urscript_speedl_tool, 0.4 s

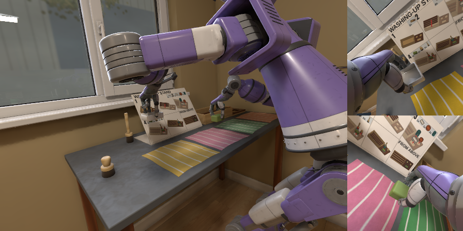R 243 237 985, 1 100 0, -64 0 77, 39, tips 15 18 124, 23 72 125, 6 72 126, -10 43 56. L -113 147 769, 0 100 0, 64 0 -77, 53, tips 15 -12 124, 24 -80 125, 6 -81 125, -10 -43 56. Base. Camera 329, -2 21 98, 100 8 0

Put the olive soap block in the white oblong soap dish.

speedl(in_tool([0.000, 0.000, 0.000, 0.00, 0.00, 0.00]), a=5) # right
rq_move(189) # right
set_thumb([0.000, 0.000, 0.000]) # right
set_index([0.000, 0.000, 0.000]) # right
set_middle([0.000, 0.000, 0.000]) # right
set_ring([0.000, 0.000, 0.000]) # right
speedl(in_tool([0.000, 0.000, 0.000, 0.00, 0.00, 0.00]), a=5) # left
rq_move(153) # left
set_thumb([0.000, 0.000, 0.000]) # left
set_index([0.000, 0.000, 0.000]) # left
set_middle([0.000, 0.000, 0.000]) # left
set_ring([0.000, 0.000, 0.000]) # left
set_base([0.004, -0.096, -0.004])
